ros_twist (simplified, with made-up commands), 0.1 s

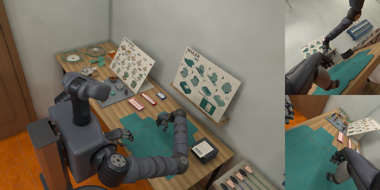R 569 20 83, -1 -2 -100, 0 100 -2, 35, tips 15 21 124, 21 71 126, 4 72 125, -12 72 122, -28 74 109. L 328 43 70, 67 -36 -64, -56 31 -77, 51, tips 15 -14 125, 21 -80 126, 4 -80 125, -12 -79 122, -28 -81 110. Base. Camera -190 -647 1211, 49 57 -66, 81 -58 9

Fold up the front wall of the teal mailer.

right_twist: {linear: {x: 0.010, y: 0.013, z: -0.034}, angular: {x: 0.00, y: 0.00, z: 0.00}}
right_gripper: {position: 0.034}
right_thumb: {thumb_x: 0.000, thumb_y: 0.027, thumb_z: -0.005}
right_index: {index_x: 0.000, index_y: -0.024, index_z: -0.005}
right_middle: {middle_x: 0.000, middle_y: 0.000, middle_z: 0.000}
right_ring: {ring_x: 0.000, ring_y: 0.000, ring_z: 0.000}
right_little: {little_x: 0.000, little_y: 0.000, little_z: 0.000}
left_twist: {linear: {x: 0.003, y: -0.002, z: -0.016}, angular: {x: 0.00, y: 0.00, z: 0.00}}
left_gripper: {position: 0.033}
left_thumb: {thumb_x: 0.000, thumb_y: 0.000, thumb_z: 0.000}
left_index: {index_x: 0.000, index_y: 0.010, index_z: 0.000}
left_middle: {middle_x: 0.000, middle_y: 0.016, middle_z: -0.005}
left_ring: {ring_x: 0.000, ring_y: 0.000, ring_z: 0.000}
left_little: {little_x: 0.000, little_y: 0.000, little_z: 0.000}
cmd_vel: {linear: {x: 0.000, y: 0.000}, angular: {z: 0.00}}
